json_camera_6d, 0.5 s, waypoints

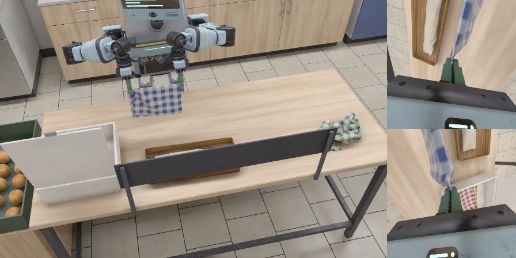R -296 -179 1705, 11 88 46, 17 44 -88, 3. L -59 -216 1732, 9 88 46, -17 -44 88, 3. Base. Camera 1386, -3 -70 -71
{"right": {"position": [-0.296, -0.179, 1.705], "rotation": [0.980, -0.170, 0.101, 0.168, 0.443, -0.881], "gripper": 0.003}, "left": {"position": [-0.059, -0.216, 1.732], "rotation": [-0.981, 0.161, -0.111, -0.172, -0.444, 0.879], "gripper": 0.003}, "base": [0.000, 0.000, 0.000]}

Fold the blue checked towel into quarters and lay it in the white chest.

{"right": {"position": [-0.297, -0.178, 1.704], "rotation": [0.980, -0.169, 0.102, 0.168, 0.444, -0.880], "gripper": 0.000}, "left": {"position": [-0.059, -0.216, 1.732], "rotation": [-0.980, 0.164, -0.109, -0.172, -0.445, 0.879], "gripper": 0.005}, "base": [0.030, -0.080, 0.000]}
